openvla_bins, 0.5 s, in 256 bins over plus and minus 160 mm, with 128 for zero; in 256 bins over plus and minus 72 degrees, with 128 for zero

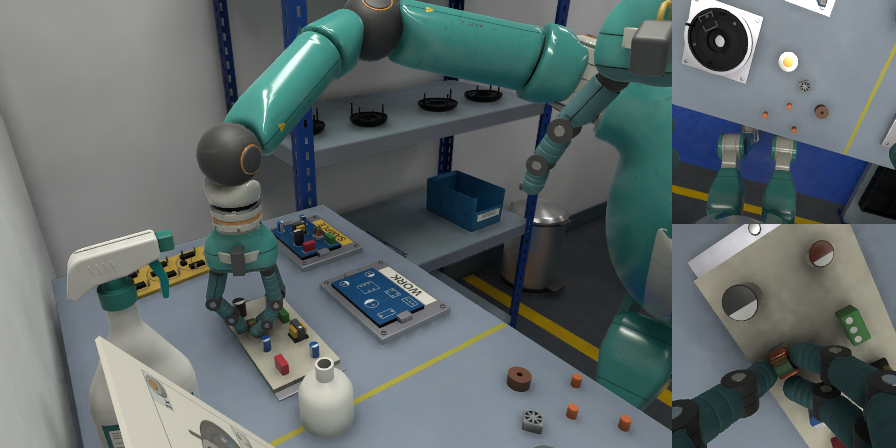R -115 132 655, 2 90 44, 100 -6 7, 5, tips 0 -13 146, 12 12 147, -12 7 147. L 223 -18 368, 3 90 44, -73 -28 62, 126, tips 0 75 145, 12 -74 147, -12 -74 147. Camera 435, -3 -90 -44

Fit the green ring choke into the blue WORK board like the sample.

128 122 125 128 128 128 0 128 131 126 128 125 127 128 126 127 128 128 128 128 128 128 255 128 128 128 128 128 128 128 128 128
